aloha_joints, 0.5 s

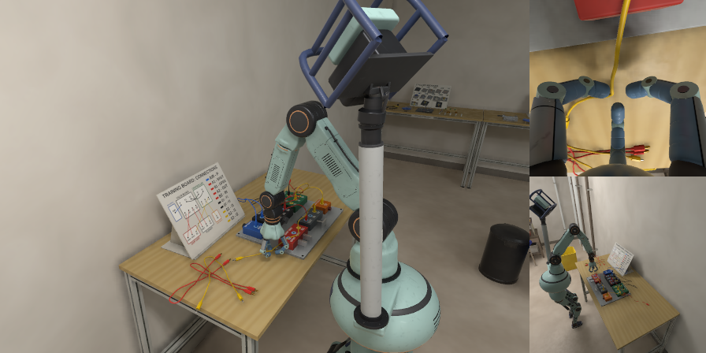R joints 6 28 128 2 17 -150, 360 -38 849, 0 0 -100, -79 61 0, 23, tips 0 -19 133, 17 10 133, -17 10 133. Torso joints 290. Base. Camera -204 926 1661, 48 -78 -39, -85 -53 0
[0.097, 0.497, 2.236, 0.031, 0.288, -2.612, 0.16, 0.000, -0.019, 0.133, 0.017, 0.010, 0.133, -0.017, 0.010, 0.133, 0.290, 0.000, 0.000, 0.000]

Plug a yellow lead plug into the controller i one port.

[0.101, 0.430, 2.241, 0.045, 0.348, -2.577, 0.16, 0.000, -0.020, 0.133, 0.017, 0.010, 0.132, -0.017, 0.010, 0.133, 0.290, 0.000, 0.000, 0.000]
